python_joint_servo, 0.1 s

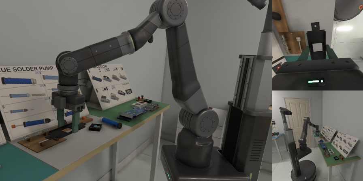R joints -17 33 81 0 66 -43, 560 83 89, 1 1 -100, -86 51 0, 57. Torso joints 353. Base. Camera 382 706 360, -8 -98 -20, -100 6 8
arm.servo_j([-0.291, 0.569, 1.410, 0.005, 1.153, -0.746])
arm.gripper.move(0.057)
torso.move(0.353)
base.move(0.000, 0.000, 0.000)

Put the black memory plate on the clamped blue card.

arm.servo_j([-0.218, 0.501, 1.517, 0.002, 1.118, -0.816])
arm.gripper.move(0.047)
